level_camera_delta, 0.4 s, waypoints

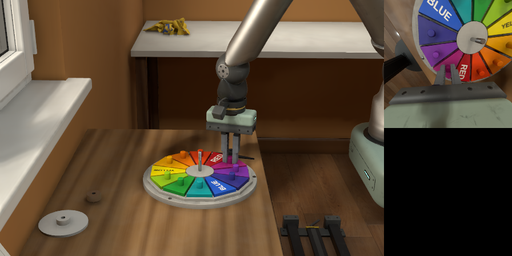R 95 561 1231, 0 100 0, -95 0 31, 13. Base. Camera 603, 0 37 93, 100 0 0

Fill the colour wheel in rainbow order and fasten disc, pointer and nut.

R500502500500500500487 B500500500
